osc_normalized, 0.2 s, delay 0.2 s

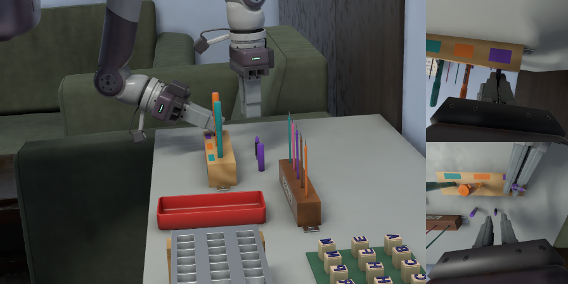R 520 -17 102, 1 0 -100, -2 100 0, 20. L 460 24 68, 84 -35 -43, 38 93 -1, 9. Base. Camera 165 -1286 466, 20 93 -31, 97 -23 -6

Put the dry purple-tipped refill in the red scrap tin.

[-0.135, 0.089, 0.140, 0.010, -0.001, 0.063, 0.58, 0.000, 0.000, 0.000, 0.000, 0.000, 0.000, 1.00, 0.000, 0.000, 0.000]
